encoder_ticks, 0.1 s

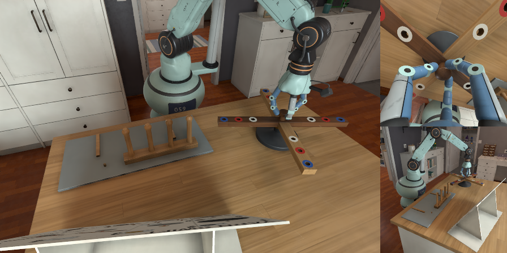R joints -27 24 91 -5 56 125, 454 236 110, 0 0 -100, -10 -100 0, 26, tips 0 -21 144, 19 0 143, -11 20 144. Torso joints 235. Base. Camera 896 -249 515, -74 25 -63, 32 95 0
1739,2323,3086,1988,2689,3475,26,0,-21,144,19,0,143,-11,20,144,235,0,0,2048

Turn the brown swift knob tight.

1738,2317,3094,1986,2681,3648,10,0,-4,136,-6,5,132,2,-10,129,235,0,0,2048
